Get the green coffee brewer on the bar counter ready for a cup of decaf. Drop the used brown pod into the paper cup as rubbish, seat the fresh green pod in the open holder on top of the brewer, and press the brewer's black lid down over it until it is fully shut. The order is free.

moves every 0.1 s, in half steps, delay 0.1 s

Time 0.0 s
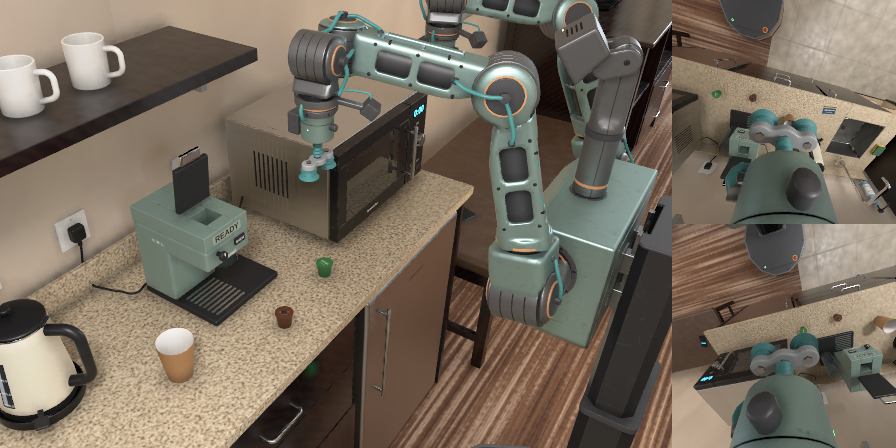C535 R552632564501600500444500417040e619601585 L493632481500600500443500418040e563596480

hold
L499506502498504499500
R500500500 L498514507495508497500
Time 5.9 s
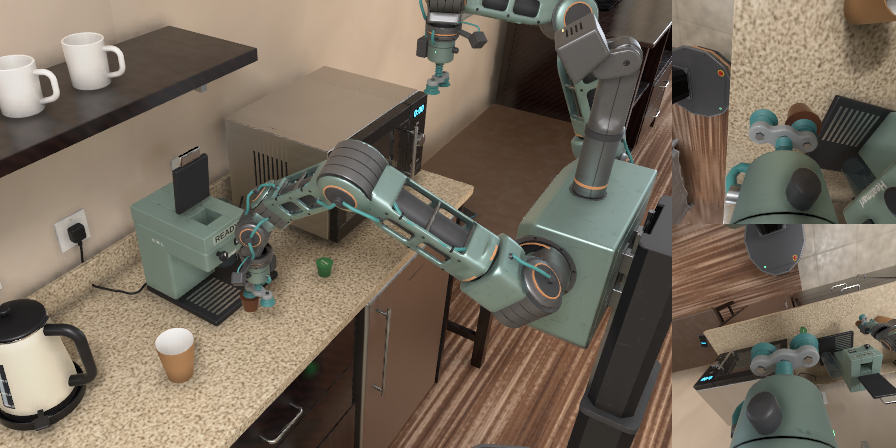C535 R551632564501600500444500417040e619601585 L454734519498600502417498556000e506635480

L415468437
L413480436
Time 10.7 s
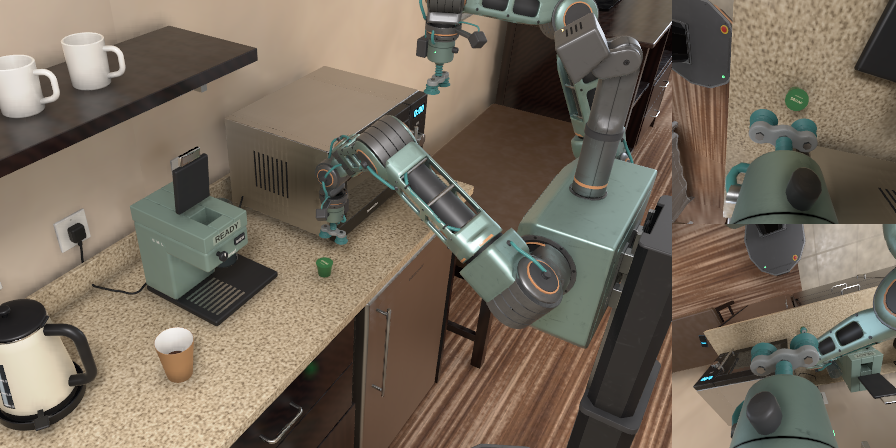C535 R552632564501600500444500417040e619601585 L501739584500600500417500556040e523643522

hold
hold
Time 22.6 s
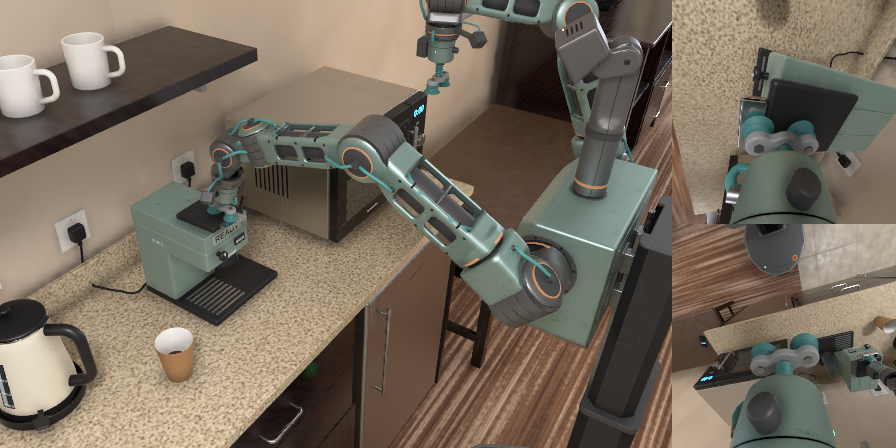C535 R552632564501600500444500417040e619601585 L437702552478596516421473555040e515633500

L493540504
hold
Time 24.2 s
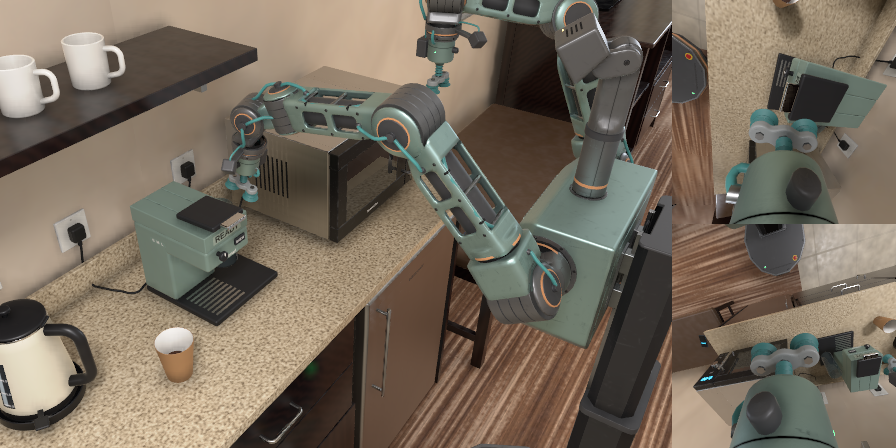C535 R551632564501600500444500417040e619601585 L452678541480597514421475555040e529613489

hold
hold
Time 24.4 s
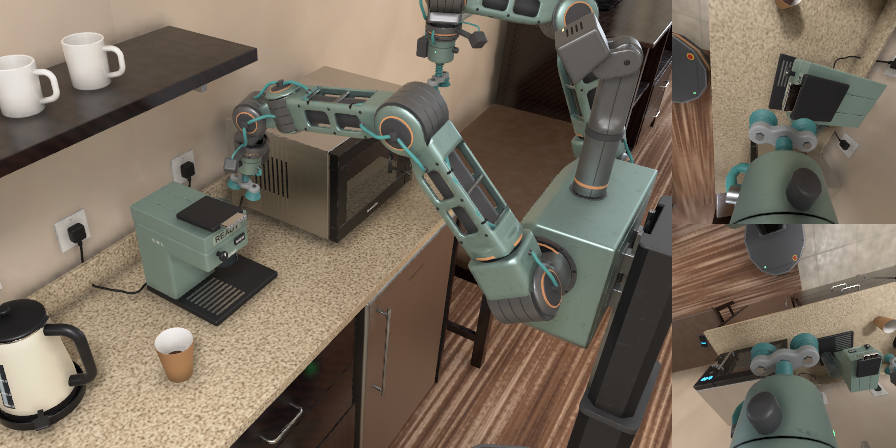C535 R552632564501600500444500417040e619601585 L453678541480597514420476555040e529613489

L500500500
hold
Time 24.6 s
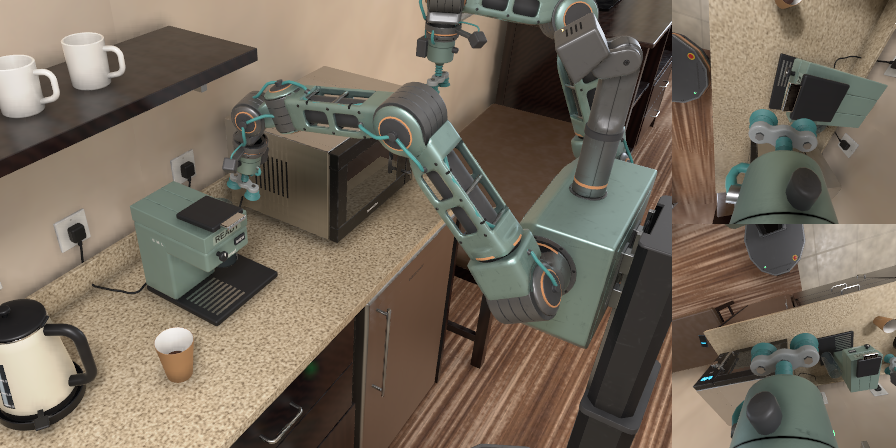C535 R551632564501600500444500417040e619601585 L452678541480597514420476555040e529613489

hold
L502498499
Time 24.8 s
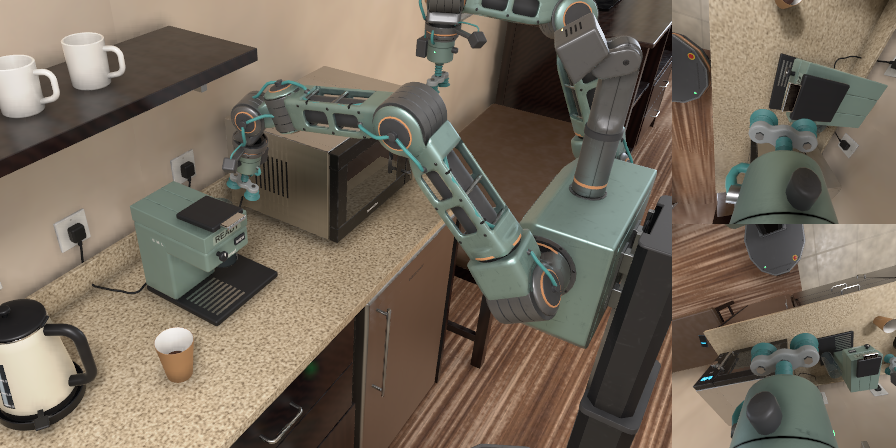C535 R551632564501600500444500417040e619601585 L453678541481597514420476555040e529613489

hold
hold
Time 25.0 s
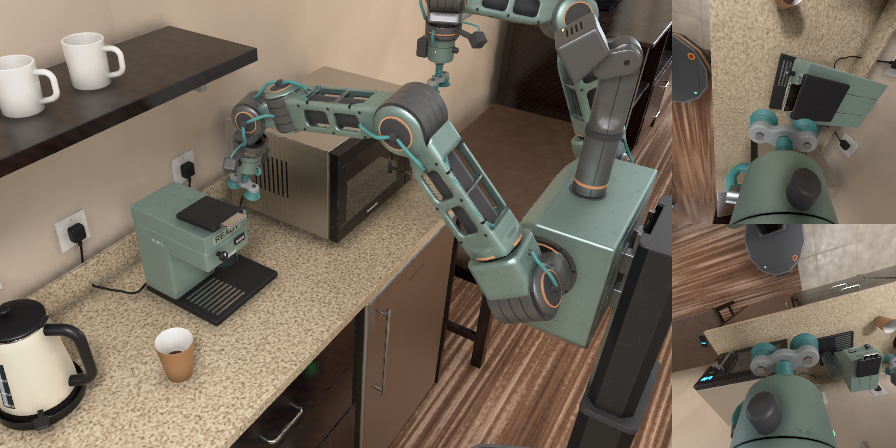C535 R551632564501600500444500417040e619601585 L453677541480597514420476555040e529613488

hold
L489512507
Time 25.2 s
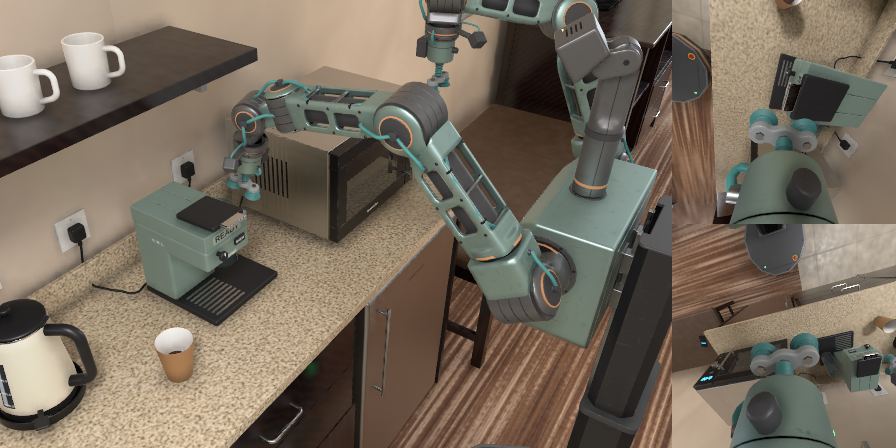C535 R551632564501600500444500417040e619601585 L453677541481597514420476555040e529613488

L475528517501500502500
L458546529501500504500
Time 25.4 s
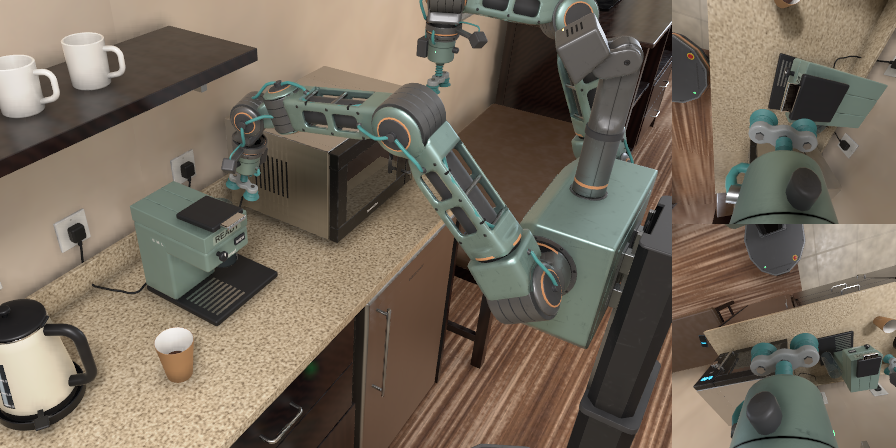C535 R552632564501600500444500417040e619601585 L451680542480597514420475555040e527615490

L446560537503500503500
L453564533503500503500
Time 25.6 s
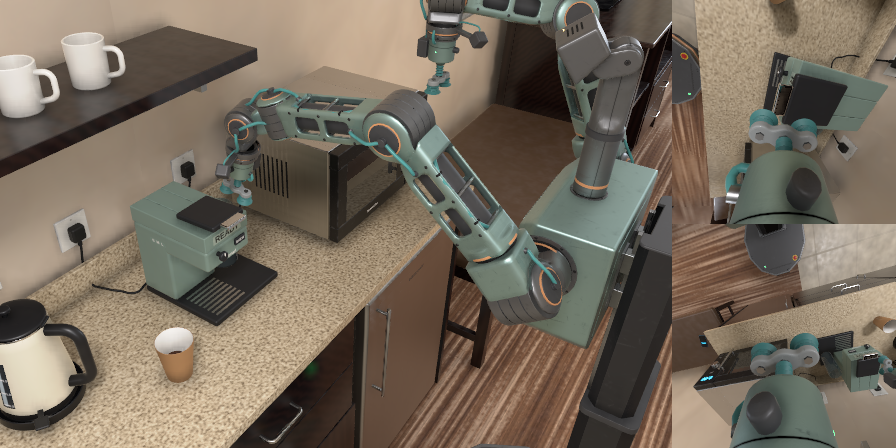C535 R552632564501600500444500417040e619601585 L446684545479597515421475555040e525618492

L465562524
L481554513
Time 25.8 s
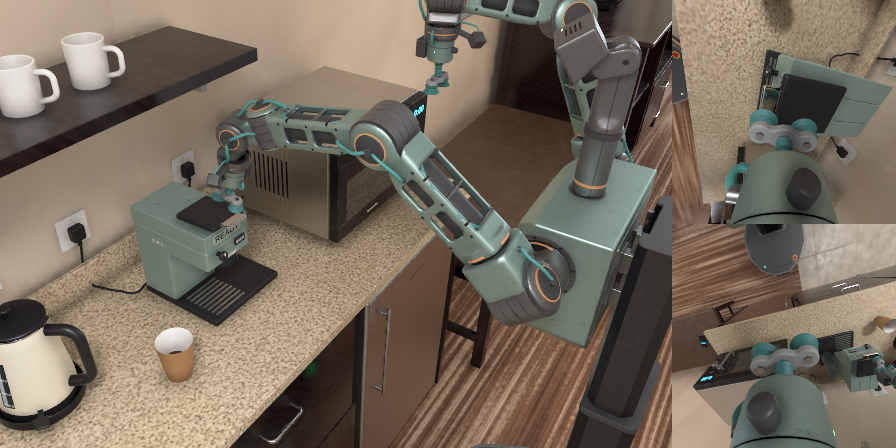C535 R551632564501600500444500417040e619601585 L441691549479596515421474555040e520624496

L491544506
L497538505
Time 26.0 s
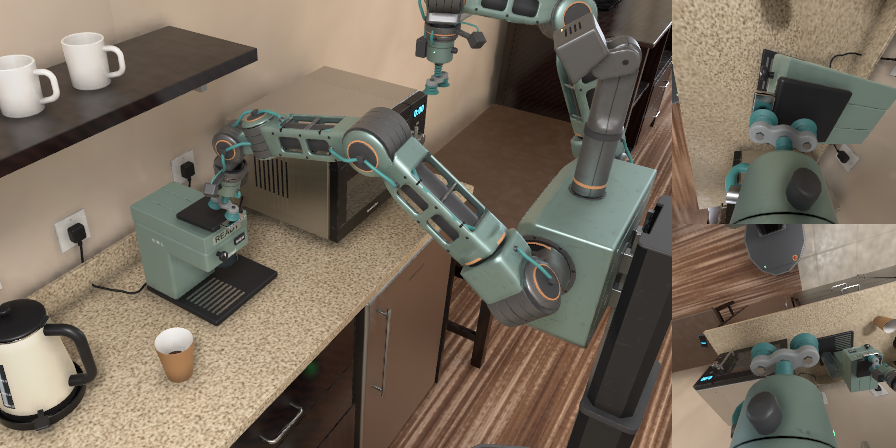C535 R551632564501600500444500417040e619601585 L439698550478596516421473555040e517629498

L497538505
L495538503
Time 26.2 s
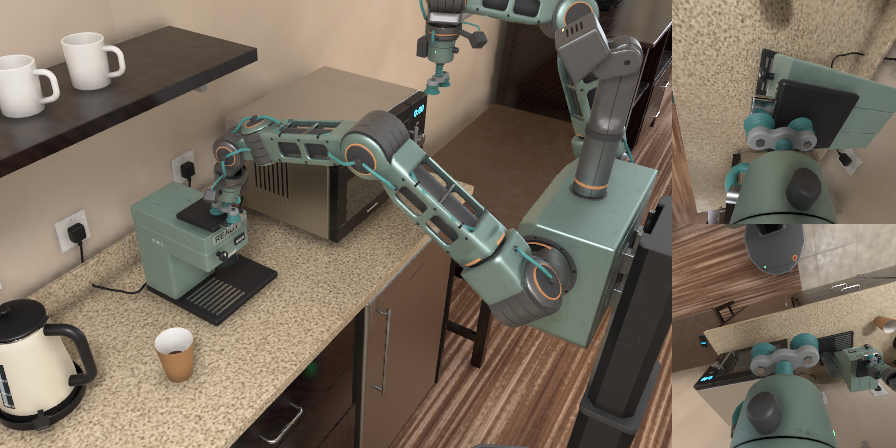C535 R552632564501600500444500417040e619601585 L439701550478596516421473555040e516630499

L495536503
L495536503
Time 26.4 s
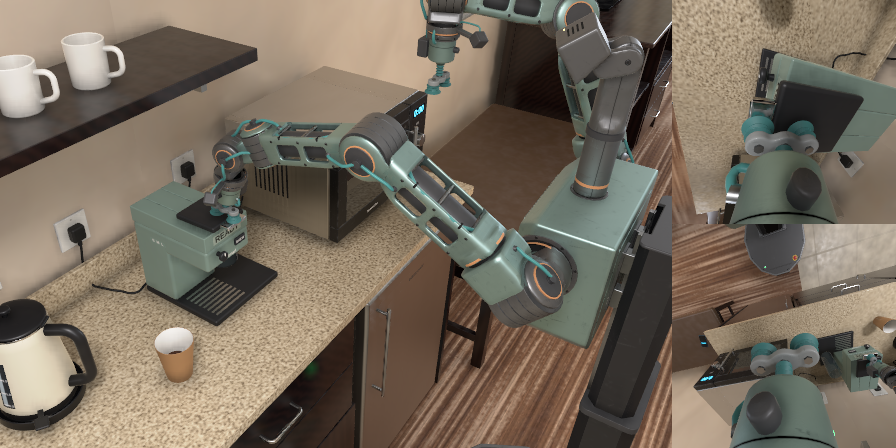C535 R552631564500600500444500417040e619601585 L439702550478596516421473555040e515631499

hold
hold
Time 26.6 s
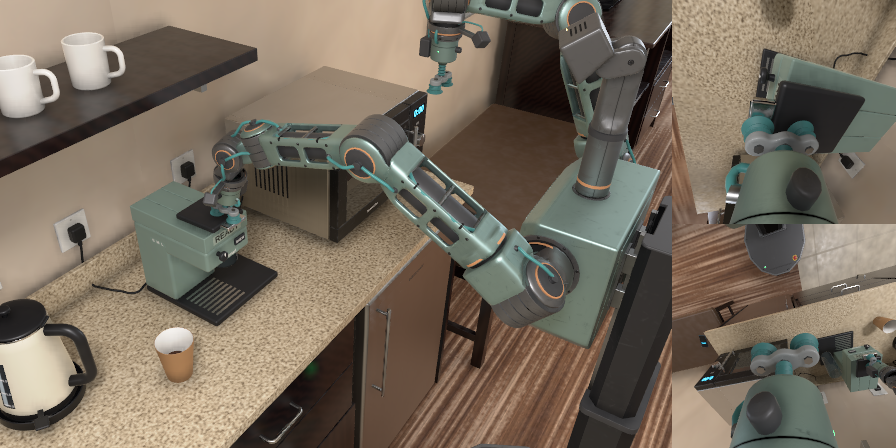C535 R553631563500600500444500417040e619601585 L439702550479597515421474555040e515633500

hold
L493540504
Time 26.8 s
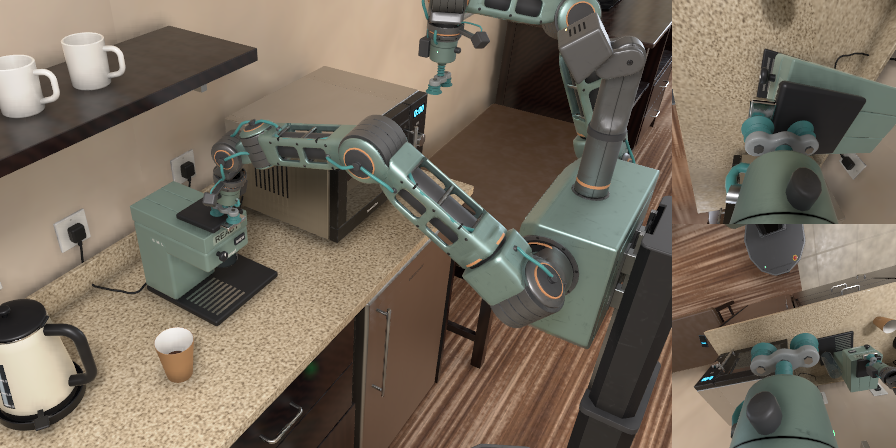C535 R552632563500600500444500417040e619601585 L439702550480597515421475555040e515633500

L491548504
L491548506
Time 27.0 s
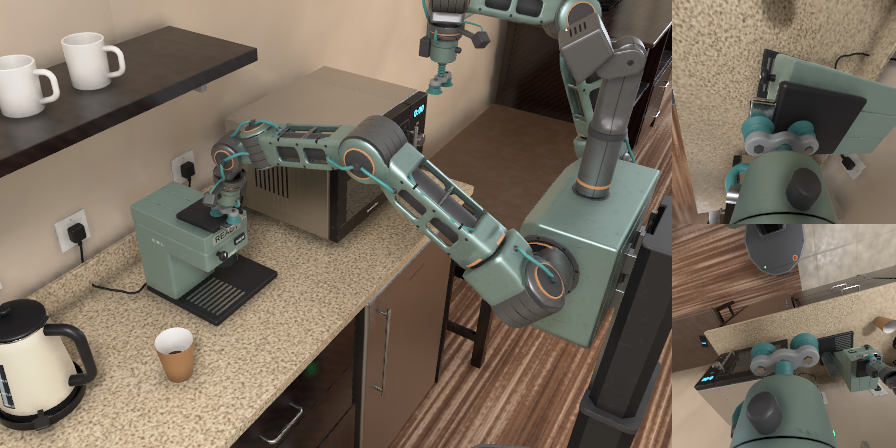C535 R553631563500600500444500417040e619601585 L439703550480597515421475555040e514633500

hold
hold
hold
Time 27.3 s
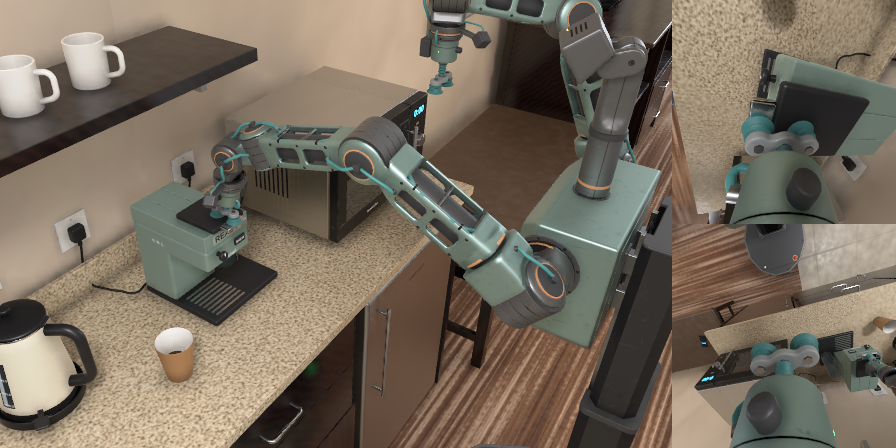C535 R553631563500600500444500417040e619601585 L439703550480597515420475555040e514634500

L493526504
L495506503
L498472501
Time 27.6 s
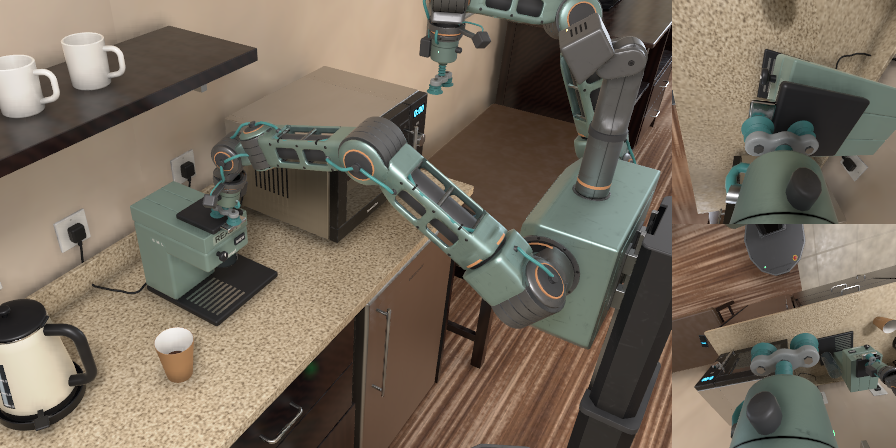C535 R553631563500600500444500417040e619601585 L439703550480597515420475555040e514634500

L505436497
L523416486501500504500
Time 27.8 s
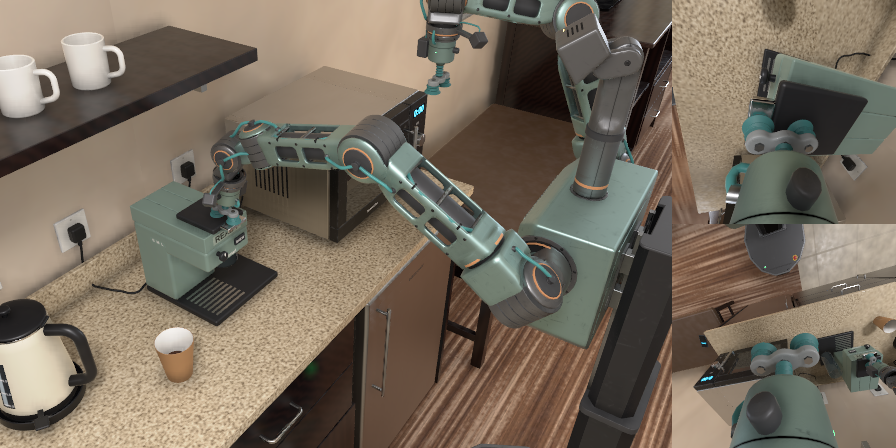C535 R551632564501600500444500417040e619601585 L439701550480597515421475555040e515632500

L540410473501500502500
L553422466499500498500e541438460
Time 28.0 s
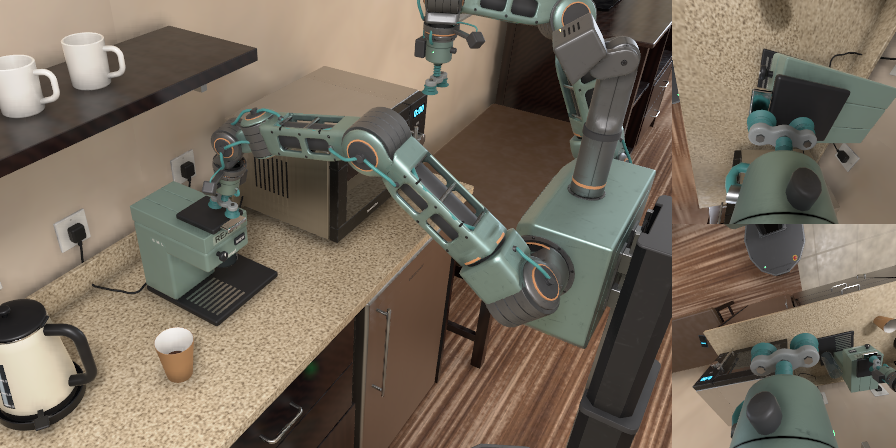C535 R551632564501600500444500417040e619601585 L441691549478596515421474555040e521623496

L554438461497500497500e541444458
L542460470497500497500
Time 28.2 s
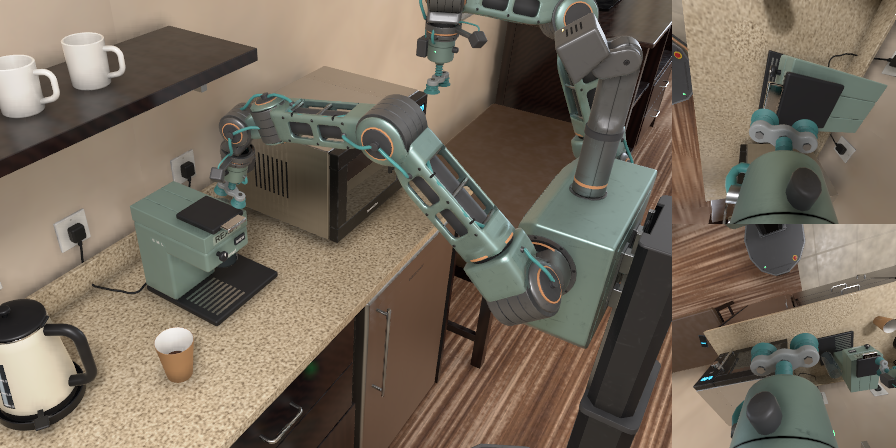C535 R552632564501600500444500417040e619601585 L448682545479597515421474555040e526617491

L528474480
L514488490
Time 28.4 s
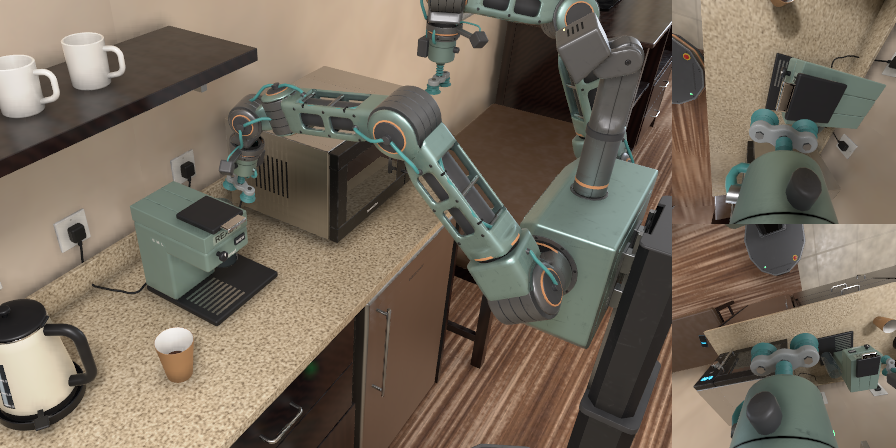C535 R552632564501600500444500417040e619601585 L452678541480597514421475555040e529613489

L505496497499500498500
hold
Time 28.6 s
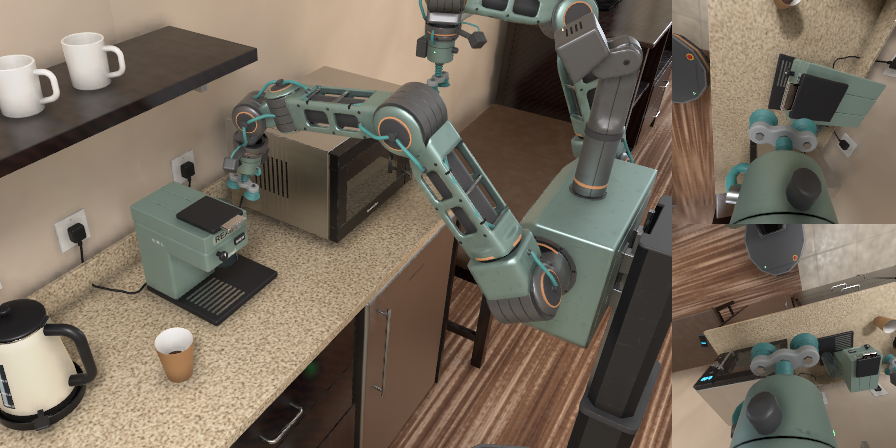C535 R551632564501600500444500417040e619601585 L453677541480597514421475555040e529613488

hold
hold
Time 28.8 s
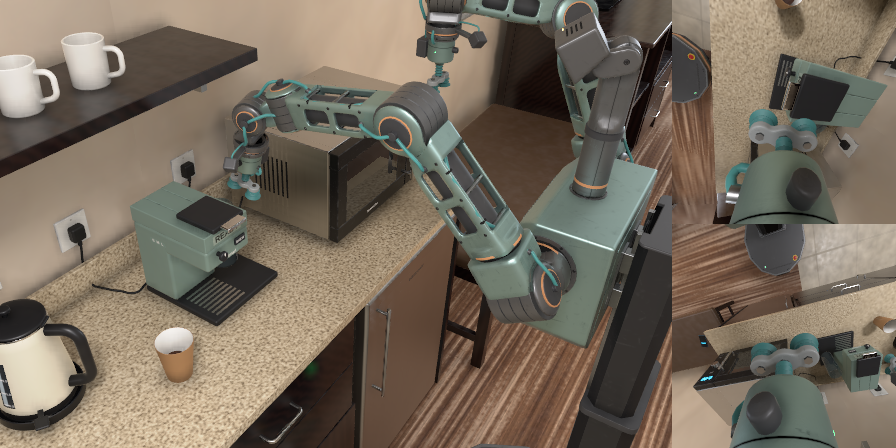C535 R551632564501600500444500417040e619601585 L453677541480597514420476556040e529613488

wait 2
L501502502
hold
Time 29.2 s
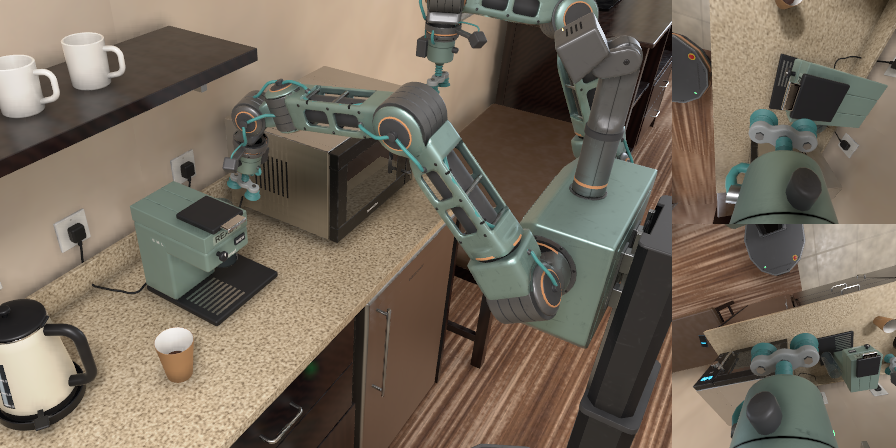C535 R551632564501600500444500417040e619601585 L453678541480597514420476556040e529613488

hold
hold
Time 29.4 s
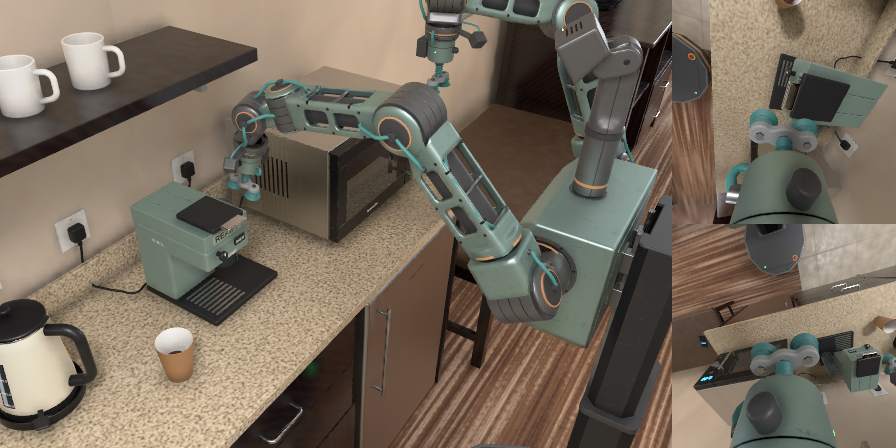C535 R551632564501600500444500417040e619601585 L453678541480597514420476556040e529613488

hold
hold
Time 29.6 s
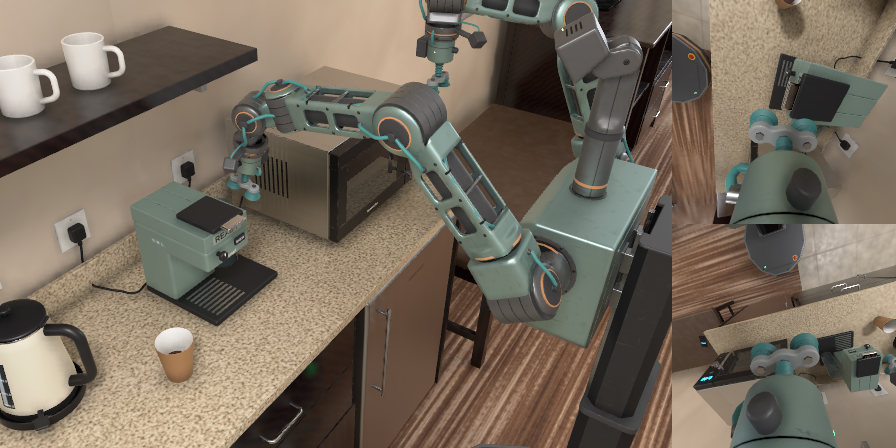C535 R551632564501600500444500417040e619601585 L453678541480597514420476556040e529613488

hold
hold
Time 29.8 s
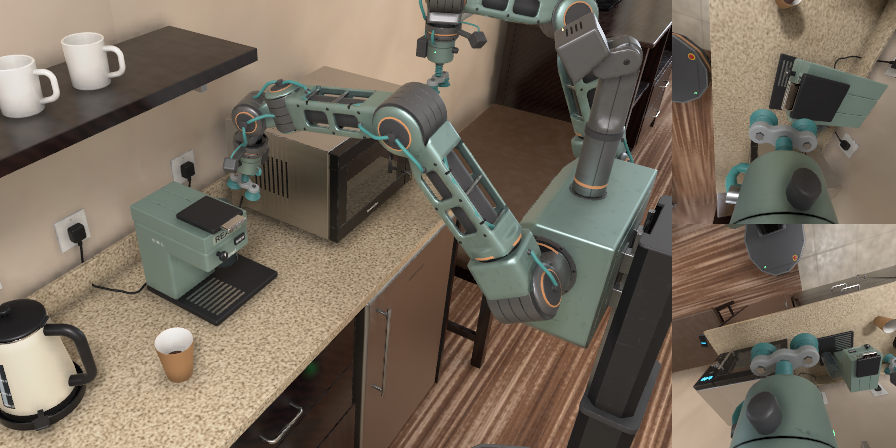C535 R551632564501600500444500417040e619601585 L453678541480597514420476556040e529613488

hold
hold
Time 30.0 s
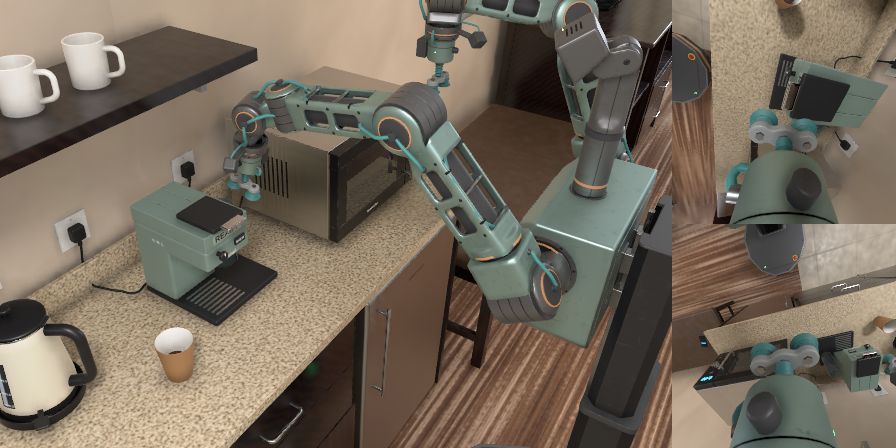C535 R551632564501600500444500417040e619601585 L453678541480597514420476556040e529613488

done
